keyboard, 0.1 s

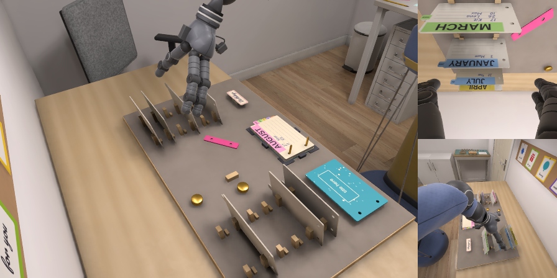R -102 425 662, -49 82 -29, 46 -4 -89, 152, tips 0 -106 168, 15 104 170, -15 105 169. Base. Camera 571, -2 67 75, 100 3 0

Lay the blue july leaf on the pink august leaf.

> a16 f1 k1
